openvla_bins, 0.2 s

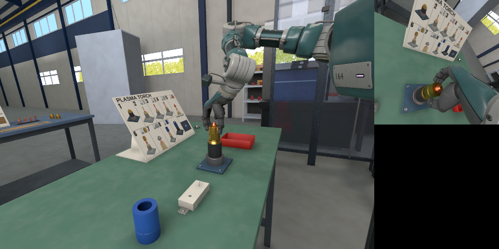R 96 14 630, 6 97 24, -49 -18 85, 47, tips 16 16 125, 24 77 125, 5 78 125, -10 42 57, -22 41 53. Base. Camera 1176, -6 -97 -24

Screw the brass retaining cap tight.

128 128 128 124 50 109 129 128 128 128 128 128 128 129 128 128 128 128 129 129 126 131 128 128 128
